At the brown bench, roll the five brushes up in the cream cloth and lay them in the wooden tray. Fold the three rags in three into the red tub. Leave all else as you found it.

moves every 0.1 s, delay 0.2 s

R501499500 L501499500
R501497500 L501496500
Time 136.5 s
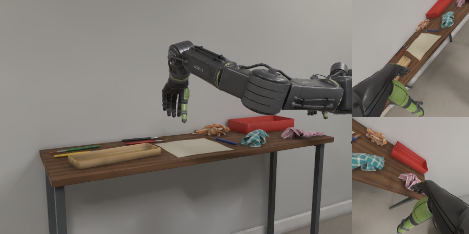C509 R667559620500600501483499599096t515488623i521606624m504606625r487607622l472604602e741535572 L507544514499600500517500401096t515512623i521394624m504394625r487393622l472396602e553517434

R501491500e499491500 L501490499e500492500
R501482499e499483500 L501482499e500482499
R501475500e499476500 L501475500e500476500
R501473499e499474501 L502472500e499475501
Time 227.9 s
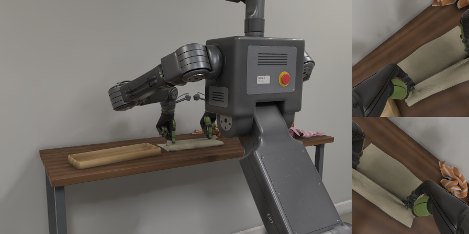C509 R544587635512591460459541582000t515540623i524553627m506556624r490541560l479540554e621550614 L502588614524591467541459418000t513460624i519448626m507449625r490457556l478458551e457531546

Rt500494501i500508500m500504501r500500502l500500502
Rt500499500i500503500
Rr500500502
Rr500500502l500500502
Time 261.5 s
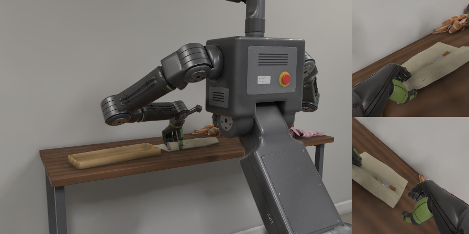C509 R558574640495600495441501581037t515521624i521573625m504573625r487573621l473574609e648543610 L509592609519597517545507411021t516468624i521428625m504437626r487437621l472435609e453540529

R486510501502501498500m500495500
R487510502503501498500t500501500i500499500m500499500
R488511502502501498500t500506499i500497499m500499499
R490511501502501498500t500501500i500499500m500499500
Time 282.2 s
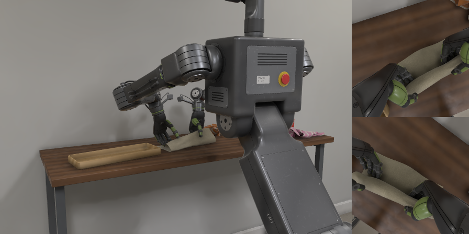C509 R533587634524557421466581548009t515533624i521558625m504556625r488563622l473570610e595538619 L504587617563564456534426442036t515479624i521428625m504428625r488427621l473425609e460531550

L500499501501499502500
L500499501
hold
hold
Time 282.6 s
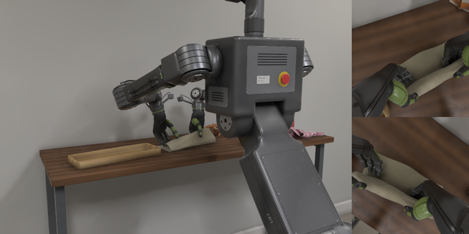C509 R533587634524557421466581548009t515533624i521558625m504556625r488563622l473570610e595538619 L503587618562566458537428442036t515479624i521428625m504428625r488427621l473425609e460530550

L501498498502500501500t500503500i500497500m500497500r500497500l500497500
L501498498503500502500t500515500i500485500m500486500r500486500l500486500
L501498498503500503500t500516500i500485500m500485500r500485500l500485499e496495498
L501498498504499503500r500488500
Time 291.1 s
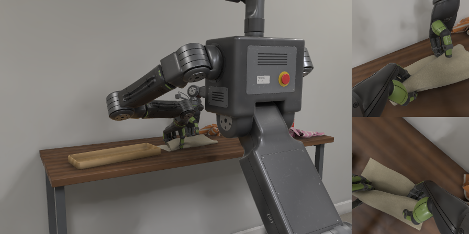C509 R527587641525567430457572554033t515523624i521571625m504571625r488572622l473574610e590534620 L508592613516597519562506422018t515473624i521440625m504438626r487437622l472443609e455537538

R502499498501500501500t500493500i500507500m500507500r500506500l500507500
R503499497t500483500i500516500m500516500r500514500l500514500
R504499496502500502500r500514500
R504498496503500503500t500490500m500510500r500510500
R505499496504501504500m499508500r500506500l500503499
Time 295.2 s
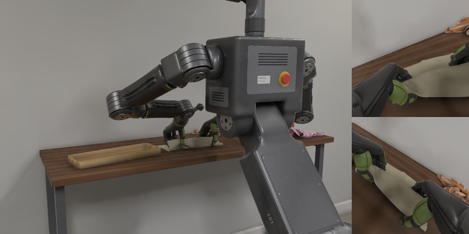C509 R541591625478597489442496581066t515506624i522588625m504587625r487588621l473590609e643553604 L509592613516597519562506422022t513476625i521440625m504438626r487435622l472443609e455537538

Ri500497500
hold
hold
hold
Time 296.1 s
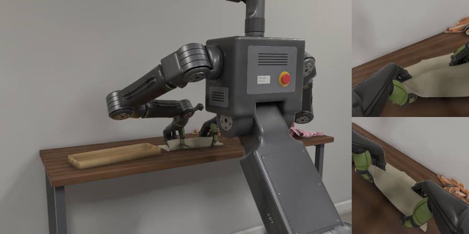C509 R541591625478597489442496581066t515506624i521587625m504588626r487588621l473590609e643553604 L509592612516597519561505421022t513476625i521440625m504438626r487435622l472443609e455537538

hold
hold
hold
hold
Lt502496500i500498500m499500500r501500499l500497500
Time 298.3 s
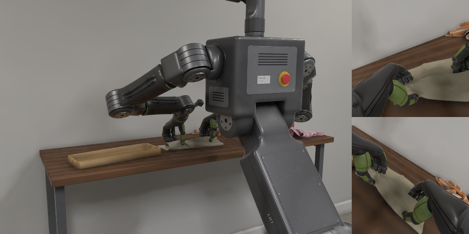C509 R541584626478597489442496581044t515518625i521577626m504577626r487575621l473578609e641551607 L508585614516597520562506422038t515480624i521427625m504427625r488426622l472424609e454534539

R492496517500505499500t500501500i500498500m500497500r500502500l500501500 L491495513498506500500e496488503
R491500520500506498500t500504499m501500500r501500500l500500499 L489498515498507500500e496488502
R490500522500506498500t500499500i500501500r500503500l500503500 L490499515498507500500e497491502
R490500521500506498500t500499500i500500501m500500501l500502500 L490500515498507500500e498492503
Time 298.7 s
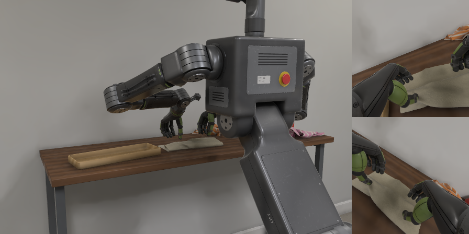C509 R538581633479597489446498584037t515521624i521573625m504574625r487572622l472573609e636550610 L505582618517597516557504418038t515480624i521427625m504427625r488426622l472424609e452529540

R492500519500506498500 L491500514498507500500
R494500514500504499500i500499500 L493499511499506500500
R495500510500503500500m500499500 L495499507500504500500
L497499503500502500500
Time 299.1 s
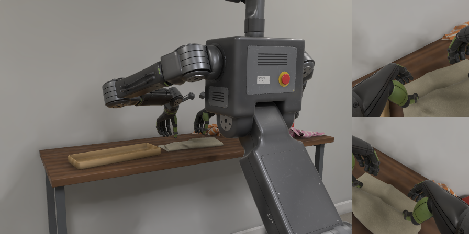C509 R534581642481598490454500589038t515521624i521574626m504574626r487574622l473576609e629550612 L501582625518598511548501412038t515480624i521427625m504427625r488426622l472424609e452527541

R500499501
hold
hold
R501503499t500502500i500499500m500499499r500498500l500498500 L501503498t500497500i500501500r500502500l500502500
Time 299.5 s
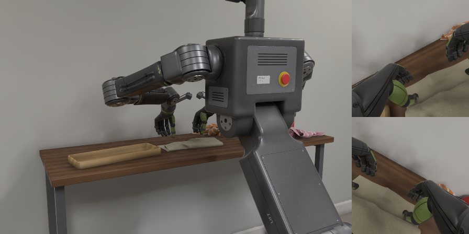C509 R533581644481598491455500589038t515520624i521573625m504573626r487574622l473576609e628550613 L500582626518598510545501411038t515480624i521427625m504427625r488426622l472424609e452526541

R501507498t501506499i500497499m500497499 L502507498t501492499i500503500m500502500
R501510498500500499500t500501500i500499500m500499500 L502510497t500497500i500501500m500501500l500502500
R501512498t500504500i500498500m500498500 L501512497t500494499i500503500m500502500
R501513498t500500501i500501500m500501500 L501513497t499503500i500499500m500501500
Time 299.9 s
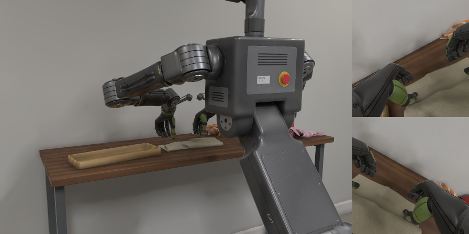C509 R533584644481598491455500589032t515524624i521571625m504571625r487572621l473574609e628551612 L500585626518598510545501411031t516475624i521429625m504428625r488428621l472426609e452528541

R501512497t500505500i500498500m500499500 L501512498499500500500t500503500i500499500
R501510498t500498500i500501500m500501500 L502511498i500499500
R501509499 L502508498
L501504498
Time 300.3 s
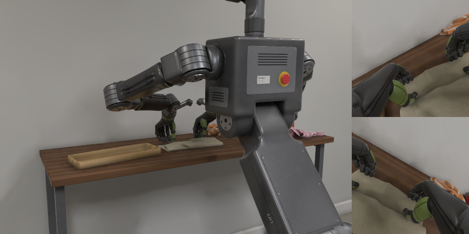C509 R534590643482598491455500589030t515526624i521570625m504571625r487572621l473574609e629553610 L500591625518598509545500411033t515477624i521428625m504429625r488428621l472426609e453531540

hold
Rm500499500
R501499499
hold
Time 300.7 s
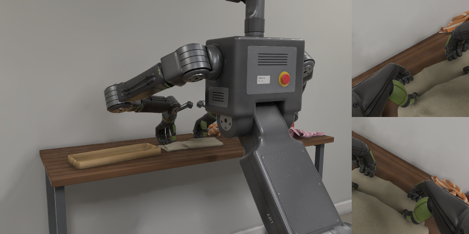C509 R534591643482598491455500589034t515523624i521572625m504571625r487572621l473574609e629554610 L501592625518598509545500411034t515478624i521429625m504429625r488428621l472426609e453531540

hold
R500499499 L500499500
R500500499 L500500500
R500501499 L501501499
R500501499 L501501499
L501501499
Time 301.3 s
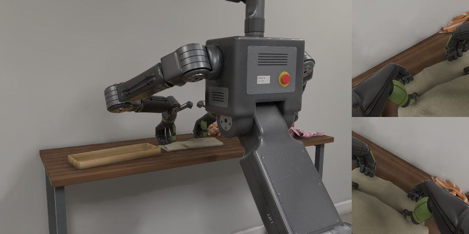C509 R534592643482598491455500589033t515523624i521572625m504571625r487572621l473574609e629554609 L500592625518598509545500411034t515478624i521429625m504429625r488428621l472426609e453532540

R500501499
Rm500501500
Rm500501501
Rr500501500
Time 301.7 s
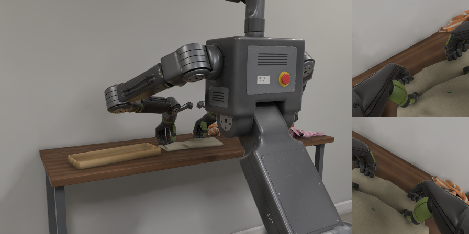C509 R533592643482598491455500590033t515523624i521572625m504571625r487571621l473574609e629554609 L501593625518598509545500411034t515478624i521429625m504429625r488428621l472426609e454532540

hold
Rt500493501i500506501m500509501r500508500l500507500 L500500500t500507500i500494500m500492500r500494500l500494500
R500500500t500481500i500518500m500520500r500516501l500515500 L500500501t500518500i500482500m500484501r500485501l500482499
R499500501t500479500i500520500m500524501r500518501l500517499 L499500502t500521500i500479500m500473500r500483501l500480498
R499501502m500525499r500518499 L499501502m500473499r500483501
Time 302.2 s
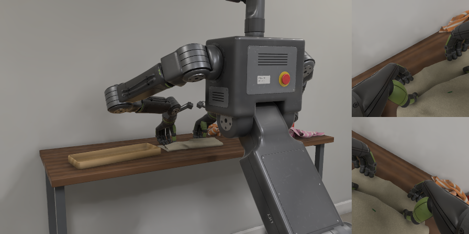C509 R533592643482598491455500589040t515519625i521575626m504573625r487576621l473578609e629554609 L501593625518598509545500411040t515481624i521425625m504426625r488426621l472423610e454532540

R499501503t500492500m500521498r500515498l500506498 L499501502m500479498r500484499
R499501503i500502500r500511498l500504499 L498501502m500491499r500485498
R499500503r500501500 L498501503500500499500m500506501r499487497
R499500502m499502500r500496501 L499500502m500510501
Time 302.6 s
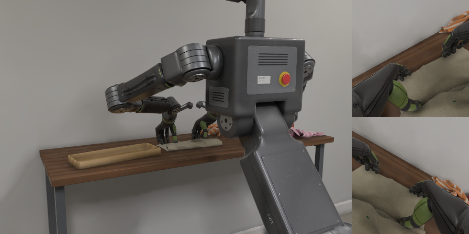C509 R533592644482598491455500589081t515501624i521592625m504601624r487597621l473593608e628554610 L500593626518598509545500411082t515499624i521407625m504396624r488406622l472406608e454532541

R499500502t500503500i500497500m500499501r500492501l500498501 L500500501m500510501r499502500
R499500502t500508501i500495501m500493502r500493501 L500500501m500509501r500508502
R499500502t500509501i500495501m500493502 L500500502m500508501r500508502
R499500501t500507500i500496500m500494501 L500501502r500505501
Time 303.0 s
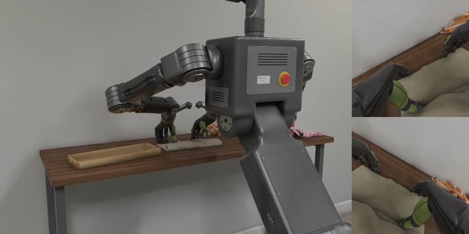C509 R532592645482598491455500589082t515502625i521592625m504605624r488595621l473594607e627553610 L499593627518598510545500411080t515500624i521407625m504403625r487399620l472406608e454532541

R499501501t500504500 L500501501
R499501501t500492499i500505499m500492500r500503500l500502499 L500501501r500501500
R499501501m500491500 L500501501
R499501501m500491500r500504500 L500501502
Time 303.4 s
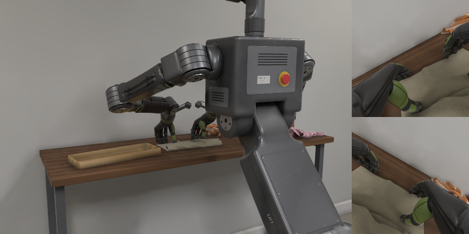C509 R532592647482598491455499589068t515510625i521587626m504599625r488591622l473592608e626553610 L499593629518598510545501411077t515500624i521407625m504409625r487405622l472406608e454532542

R499501501i500502500l499503499 L500501502m500500501
Rm500496501 Lm500498501
Lm500495501
Lm500494501
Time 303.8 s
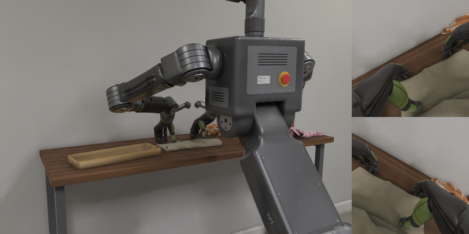C509 R531592648482598491455500589077t515501624i521593625m504592625r488594622l473593608e626553611 L498593630518598510545501411075t515500624i521407625m504412625r487406622l472406608e455532542

Rr500499500 L500501499m500493501
L500501499m500493500
Rm500499500 Lm499493500
Rt500506500i500494500m500493500r500495500l500495502 Lt500493500i500506500m500505500r500506500l500506502
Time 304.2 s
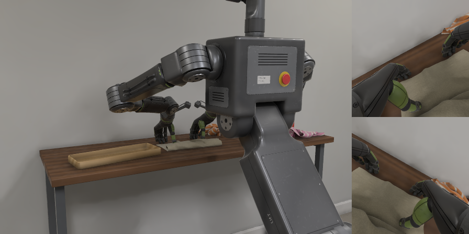C509 R531592648481598491455499590077t515501624i521593625m504592625r488594622l472595607e626553611 L498593630518598510545501411076t515500624i521407625m504410625r487406622l472406608e455532542

R501499499t500512500i500487500m500488500r500488500l500489502 L500499499t500487500i500512500m500512500r500512500l500512502
R501497499t500512500i500488500m500488500r500488500l500489502 L500497499t500487500i500512500r500512500l500512501
R501494499t500511500i500488500m500488500r500488500l500488500 L501493499t500488500i500512500m500512500r500512500l500509499
R500490499t500510500i500488500m500488500r500488500l500489500 L501490499t500489500i500512500m500512500r500512500l500508499
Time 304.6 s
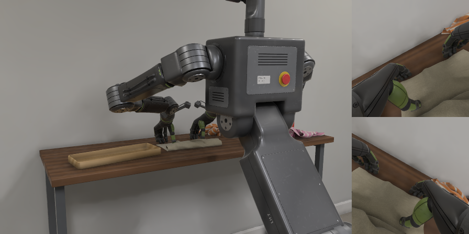C509 R531592648482598491455500589061t515508624i521584625m504584625r488586622l473587609e626553611 L498593630519598510545500411061t515491624i521415625m504415625r487414622l473416610e455531542

R500489499t500510500i500490500m500493500r500489500l500490500 L500489499t500490500i500511500m500511500r500511500l500504500
R501490500501500499500t500508500i500495500m500495500r500495500l500495500 L500490499500500501500t500493500i500505500m500505500r500505500l500506500
R503493501501500498500t500503500i500497500m500497500r500497500l500497500 L499492499499501502500t500498500i500503500m500503500r500503500
R503496502501500497500t500499500i500499500m499500500 L498495499498501502500t500502500i500501500m500501500
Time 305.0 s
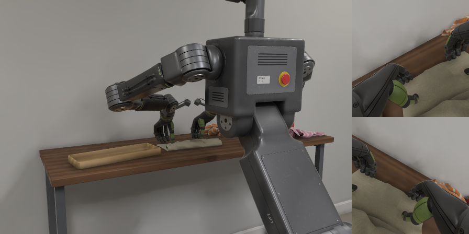C509 R531588648482598491455500590036t515521624i521571625m504572625r488572622l473574609e625552612 L498589629519598509545500411034t515479624i521429625m504429625r487428622l472425609e454530542

R504498502501500497500t500503499i500496499m500499499 L497497500498500503500t500497499i500504499m500502499
R504498502501500497500t500501500i501500500m499500500r500499500 L497498500499500503500t500498500i500501500m500501500r500501500
R505498503502500497500t500505499i500498500m500498500 L497499499499500503500t500496500i500502500
R505498503502500497500t500508499i500497500m500498500 L497499499498500504500t500494499i500503500m500502500
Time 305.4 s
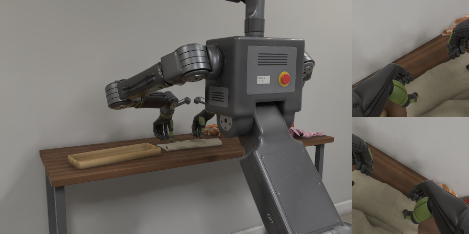C509 R533587649486599492455501590031t515523624i521568625m504570625r488570622l473572609e625551613 L497588630515599507545500410030t515477624i521432625m504431625r487430622l472428609e454528543

R504499503502500497500t500500501i500501500m501500500 L498498499498500504500t500500501i500499500m499500500
R504499502501500497500 L498499499498500503500t500502500
R503499501501500498500m500501500 L498499499m500499500
R502499501501500498500 L498499499499500501500
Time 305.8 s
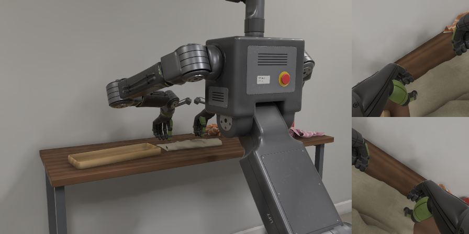C509 R535587651491599495456500590026t515527624i521567625m504569625r488570622l473572609e625550613 L495588629510599505545500410026t515473624i521433625m504431625r487430622l472428609e455528545

Rt500500499
Rt500500499
hold
hold
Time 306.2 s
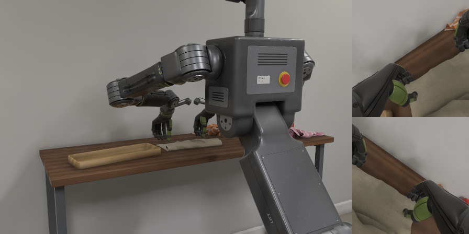C509 R535587651493600496456501590030t515525624i521569625m504569625r488570622l473572609e625550614 L495588629508600503545499410030t515476624i521431625m504431625r487430622l472428609e455527545

R500503499 L501503500500500501500
R500507499501500500500 L501507499
R501509499 L502509499500500502500
R501508498501500499500 L501508499
R500505499 L501504499
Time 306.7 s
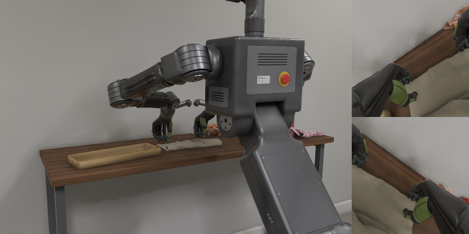C509 R535590651493600496456500590030t515525624i521569625m504570625r488570622l473572609e625551613 L495591629507600503545500410030t515476624i521431625m504431625r487430622l472428609e456529546

R500501499
hold
hold
L500499499
R500500499 L500500499
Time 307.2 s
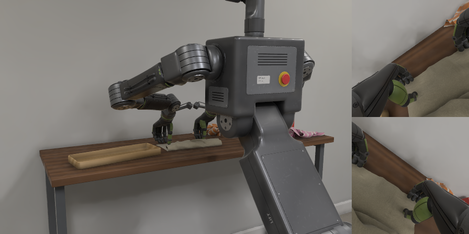C509 R535591651494600497456500590030t515525624i521569625m504570625r488570622l473572609e624551613 L495592629506600503545500410030t515476624i521431625m504431625r487430622l472428609e456529546

R500501499 L500502499
R500502499 L501502500
R500502499 L501502500
R500502499 L500502499
R501502499 L500502499
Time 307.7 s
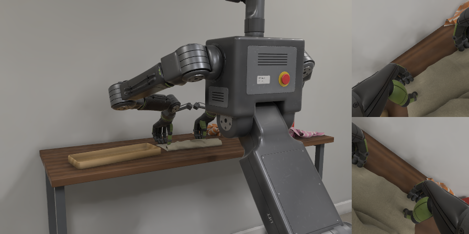C509 R535592651494600497456500590030t515525624i521569625m504569625r488570622l473572609e624551612 L495593629506600503545500410030t515476624i521431625m504431625r487430622l472428609e456530546

R501502499m500500501 L500502499
L501503499
R500503499 Lm500499501
Rm500501501
